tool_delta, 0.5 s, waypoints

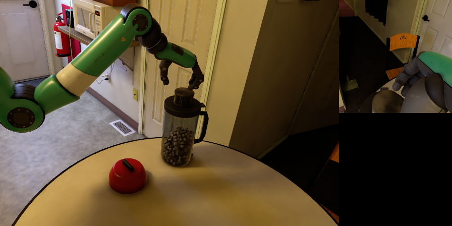R 64 324 774, 5 92 39, 100 -3 -6, 65, tips 22 15 153, 30 100 155, 6 99 155. Camera 1423, 5 50 86, 100 -9 0

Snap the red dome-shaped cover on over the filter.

R433427497499479465477t500511500i500488500m500490499
